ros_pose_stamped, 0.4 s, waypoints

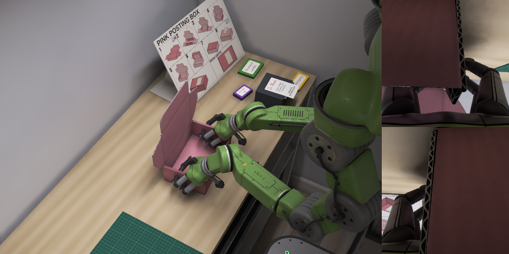R 537 -101 27, 71 2 -71, -6 100 -3, 5, tips 18 -10 127, 18 11 128, -18 11 128, -18 -10 127. L 512 119 33, 64 5 -77, -9 100 -1, 18, tips 18 16 128, 18 -18 127, -18 -12 127, -18 15 128. Base. Camera 24 890 1287, 34 -58 -74, -87 -50 0
right_pose: {position: {x: 0.5369, y: -0.1008, z: 0.0268}, orientation: {x: -0.032, y: 0.923, z: -0.001, w: 0.383}}
right_gripper: {position: 0.0053}
right_thumb: {thumb_x: 0.0184, thumb_y: -0.0103, thumb_z: 0.1273}
right_index: {index_x: 0.0184, index_y: 0.0110, index_z: 0.1276}
right_middle: {middle_x: -0.0184, middle_y: 0.0114, middle_z: 0.1275}
right_ring: {ring_x: -0.0184, ring_y: -0.0103, ring_z: 0.1272}
left_pose: {position: {x: 0.5124, y: 0.1188, z: 0.0327}, orientation: {x: -0.046, y: 0.939, z: 0.009, w: 0.341}}
left_gripper: {position: 0.0175}
left_thumb: {thumb_x: 0.0184, thumb_y: 0.0159, thumb_z: 0.1283}
left_index: {index_x: 0.0184, index_y: -0.0176, index_z: 0.1274}
left_middle: {middle_x: -0.0184, middle_y: -0.0119, middle_z: 0.1271}
left_ring: {ring_x: -0.0184, ring_y: 0.0153, ring_z: 0.1278}
base: {forward: 0.0000, left: 0.0000, turn_left: 0.000}

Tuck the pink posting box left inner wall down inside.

right_pose: {position: {x: 0.5341, y: -0.1050, z: 0.0158}, orientation: {x: -0.035, y: 0.922, z: -0.001, w: 0.385}}
right_gripper: {position: 0.0000}
right_thumb: {thumb_x: 0.0184, thumb_y: -0.0058, thumb_z: 0.1253}
right_index: {index_x: 0.0184, index_y: 0.0017, index_z: 0.1230}
right_middle: {middle_x: -0.0184, middle_y: 0.0013, middle_z: 0.1227}
right_ring: {ring_x: -0.0184, ring_y: -0.0005, ring_z: 0.1225}
left_pose: {position: {x: 0.5118, y: 0.1219, z: 0.0243}, orientation: {x: -0.053, y: 0.931, z: 0.033, w: 0.359}}
left_gripper: {position: 0.0001}
left_thumb: {thumb_x: 0.0184, thumb_y: 0.0126, thumb_z: 0.1270}
left_index: {index_x: 0.0184, index_y: -0.0080, index_z: 0.1246}
left_middle: {middle_x: -0.0184, middle_y: -0.0059, middle_z: 0.1236}
left_ring: {ring_x: -0.0184, ring_y: 0.0078, ring_z: 0.1244}
